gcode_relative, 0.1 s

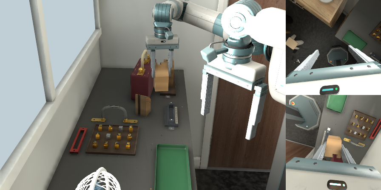R 340 -488 250, 0 0 -100, 83 -55 0, 56. L 587 30 377, 0 0 -100, 0 -100 0, 128. Base. Camera 1169 416 812, -55 -68 -48, -78 63 0

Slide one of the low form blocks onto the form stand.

T1 G91 G1 X-20.5 Y-17.1 Z0.5 A-0.1 B0.1 C-1.0 S45.4
